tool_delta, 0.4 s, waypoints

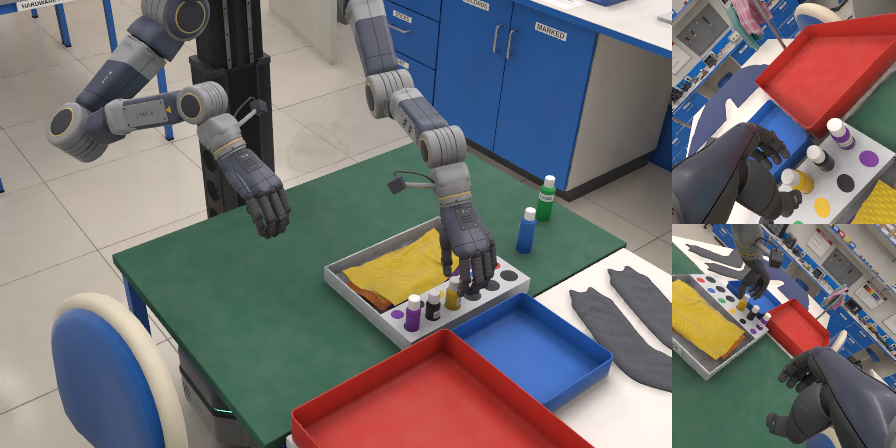R -119 780 1119, 8 99 -7, 73 -10 -67, 43, tips 15 18 124, 21 76 126, 4 75 126, -13 76 122, -27 78 109. L 216 859 1052, -1 100 -1, -38 1 92, 42, tips 15 -17 125, 21 -75 125, 4 -74 125, -13 -74 121, -28 -74 110. Base. Camera 958, 0 57 82, 100 0 0

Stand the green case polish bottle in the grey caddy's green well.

R500500500500500500501t500500500i500500500m500499500r500500500l500500500 L500500498500500500501t500500500i500499500m500499500r500498500l501495499 B500500500
